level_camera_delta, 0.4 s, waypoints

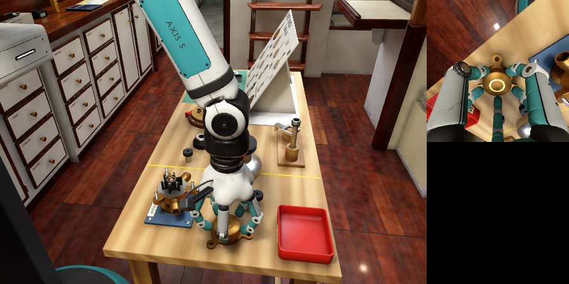R 16 498 449, 0 100 0, 15 0 99, 59, tips 0 -38 146, 36 -12 147, 22 30 147, -22 31 146, -36 -12 146. Base. Camera 529, -1 56 83, 100 2 0

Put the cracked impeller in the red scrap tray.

R486455508500499500490t500502500i495501499m498496499r502497499l503501499 B500500500
